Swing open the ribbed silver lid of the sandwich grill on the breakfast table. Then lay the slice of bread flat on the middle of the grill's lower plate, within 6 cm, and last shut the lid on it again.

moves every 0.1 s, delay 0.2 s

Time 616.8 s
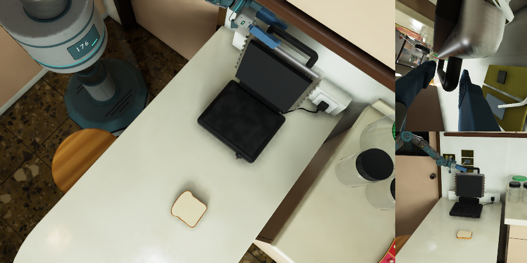C574 R572700391588534467533505594052e442618423

R497497499
hold
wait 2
R493496504
R486493510
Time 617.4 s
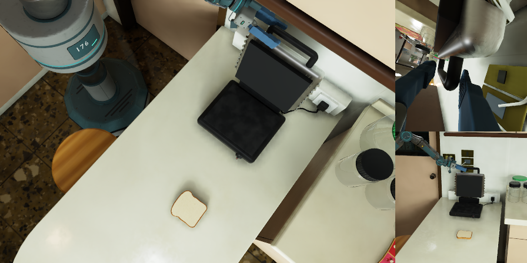C574 R572700391588534467533505594052e442618423

R476488520
R467486527
R462488522502502499500
R463494508505504498500
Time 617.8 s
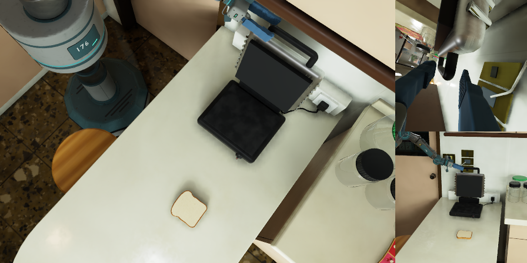C574 R563696399588534467533505594052e436610428

R468506483509507497500
R473517461512509496500
R476524447514510495500
R475526442515511495500
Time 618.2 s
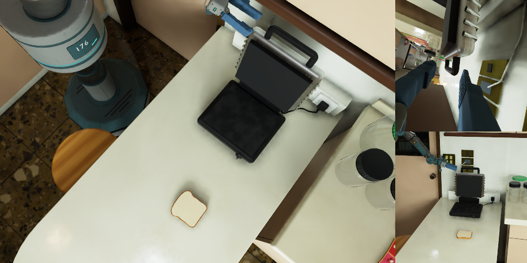C574 R549698393587534463542492591052e430606426

R474526441516512494500
R474526440516513494500
R475526440515513494500
R475526440515512495500
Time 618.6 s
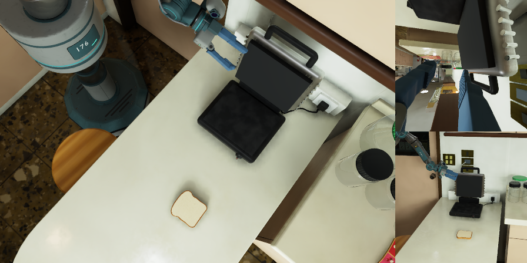C574 R539710368583536457554468577052e432610413

R475526441515512495500
R475527441515513494500
R475527441515512494500
R475526441515512494500
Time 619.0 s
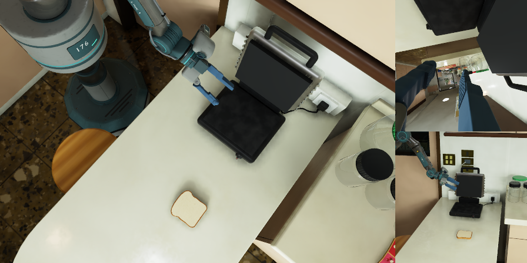C574 R529723342578540452563447557052e433617398

R474526441516512494500
R475527442516512495500
R475527441515513495500
R476527442515513494500
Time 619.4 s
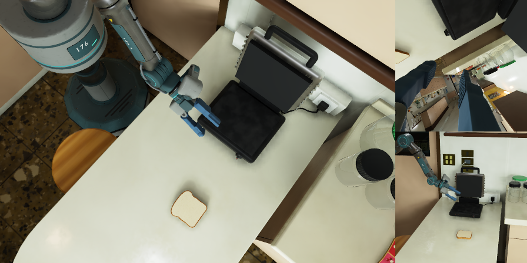C574 R519735316573546449565431531052e431626382

R476527442515512494500
R476526442515512495500
R476526444515512495500
R477525447514511495460
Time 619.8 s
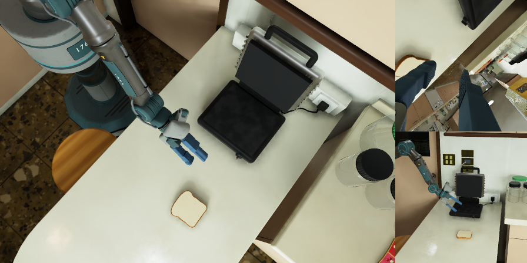C574 R509747290567552448562422502052e427639367

R479522452512510495460
R482518458511509496460
R485515464510508496460
R488513469508507497480
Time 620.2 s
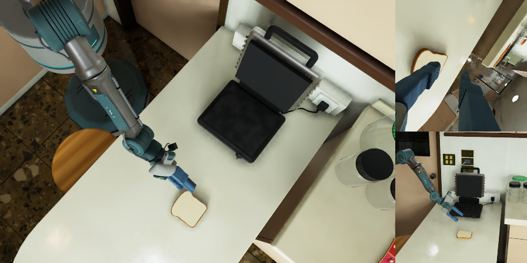C574 R501758268564558449555420477020e421652356

R490511475506506498500
R492508481505505498500
R494505488503504498500
R497502494502502499500
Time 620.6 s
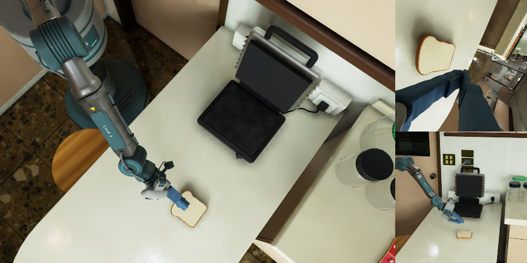C574 R496763256562561450549421464000e418663350

R499499498
hold
hold
hold
